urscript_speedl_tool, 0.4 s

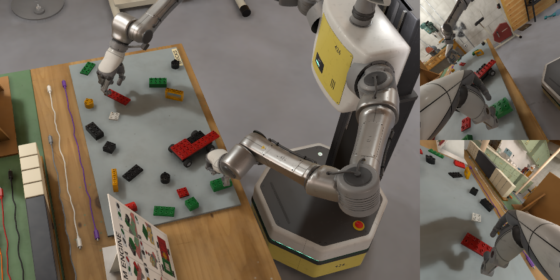R -281 1470 1477, 1 100 0, -56 1 -83, 22, tips 15 24 122, 17 77 124, 7 47 80, -11 44 71. L 92 1460 1094, 0 100 1, 44 0 -90, 7, tips 17 -33 122, 18 -67 123, 7 -47 80, -11 -43 71. Base. Camera 1518, 3 76 65, 100 -4 0

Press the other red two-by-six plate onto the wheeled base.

speedl(in_tool([-0.017, -0.001, 0.007, 0.00, 0.00, 0.02]), a=5) # right
rq_move(200) # right
set_thumb([0.000, 0.000, 0.000]) # right
set_index([0.000, 0.000, 0.000]) # right
set_middle([0.000, 0.000, 0.000]) # right
set_ring([0.000, 0.000, 0.000]) # right
speedl(in_tool([0.001, 0.000, 0.001, 0.00, 0.00, 0.00]), a=5) # left
rq_move(235) # left
set_thumb([0.001, 0.002, 0.003]) # left
set_index([0.000, -0.008, 0.003]) # left
set_middle([0.000, 0.001, 0.003]) # left
set_ring([0.000, 0.000, 0.000]) # left
set_base([0.000, 0.000, 0.000])
